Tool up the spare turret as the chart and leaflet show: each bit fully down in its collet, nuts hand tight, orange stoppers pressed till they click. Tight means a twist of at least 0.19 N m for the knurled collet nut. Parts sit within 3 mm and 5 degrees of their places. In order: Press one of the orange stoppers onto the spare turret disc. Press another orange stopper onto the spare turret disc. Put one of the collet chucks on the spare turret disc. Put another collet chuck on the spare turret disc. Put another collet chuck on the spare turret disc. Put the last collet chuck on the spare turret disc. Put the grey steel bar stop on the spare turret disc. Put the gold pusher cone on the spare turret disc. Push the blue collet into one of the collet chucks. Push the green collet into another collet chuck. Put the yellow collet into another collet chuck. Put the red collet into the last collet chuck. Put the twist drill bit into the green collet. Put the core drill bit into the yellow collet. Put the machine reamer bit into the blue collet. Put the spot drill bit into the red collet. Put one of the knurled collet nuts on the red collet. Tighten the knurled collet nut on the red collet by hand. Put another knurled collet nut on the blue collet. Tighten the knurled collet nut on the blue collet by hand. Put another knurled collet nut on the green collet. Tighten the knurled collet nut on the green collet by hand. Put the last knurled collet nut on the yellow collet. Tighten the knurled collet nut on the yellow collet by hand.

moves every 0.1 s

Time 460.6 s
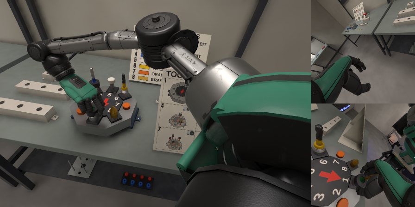C541 R450596347498600500591502459043t515518625i524576626m507576625r490541566l479539559e505529337 L356553216500600499578500437044t515483625i524424625m506424625r490459566l478461559e416532131 E449538

hold
hold
R500500500500502500500t500505500i500495500m500496500
R500500500500505500500t500506500i500494500m500495500
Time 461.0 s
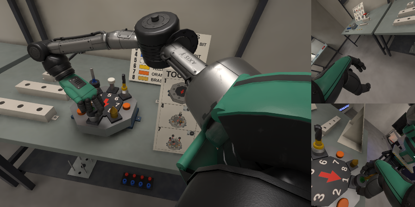C541 R450596347498600500591502458040t515519625i524573626m507574625r490541566l479539559e504529337 L356554216500600499578500437044t515483625i524424625m506424625r490459566l478461559e416532131 E449538

R500500500500509500500t500502500i500494500m500495500
R501500500500515500500t501500500i500499500m500495500
R501500499500530500500t502509498i499496499m500497499
R500500499500543500500t503524494i498489497m499492497r500500498l500500498e515506507
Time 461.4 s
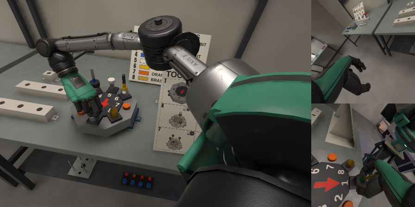C541 R450596347498600501578502437037t514519625i524571626m507570625r490541566l479539559e506531338 L356554216500600499578500437044t515483625i524424625m506424625r490459566l478461559e416532131 E449538

R500500499500550500500t504535489i498484496m499488495r500500497
R501500500500552501500t505538486i498482495m499485494l501500497e534500511
R501499499500552501500r500500497
R501499498500552501500t506538486i498481494r500500497l501501497
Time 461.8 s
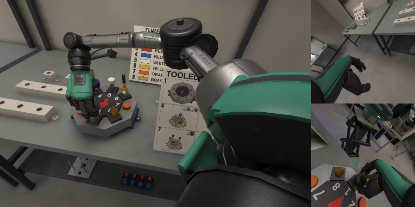C541 R450596347500600502507502400033t513522624i524570625m506569624r490540562l480539556e518531342 L356553216500600499578500437044t515483625i524424625m506424625r490459566l478461559e416532131 E449538

R500500498500552501500m500485494e546498508
R500500499500552501500r500500497l500500498
R500500499500552501500t508537486l500500498
R500500498500552501500r500500497l500500498e548496498
